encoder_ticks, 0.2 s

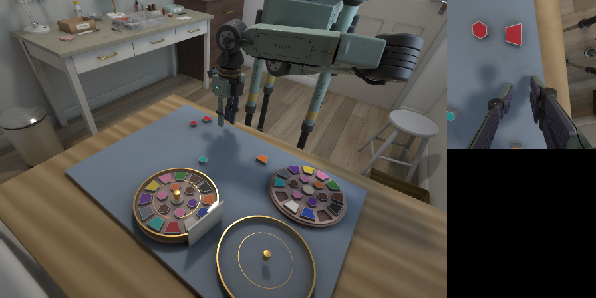R joints -58 108 73 140 65 87 26, 504 -86 840, 0 0 -100, -94 35 0, 28. Torso joints 551. Base. Camera 1068 176 1257, -68 -32 -66, -47 88 7
1392,3280,2875,3639,2792,3037,2343,28,551,0,0,2048

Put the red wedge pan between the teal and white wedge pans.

1519,3271,2894,3620,2808,3037,2243,28,551,0,0,2048
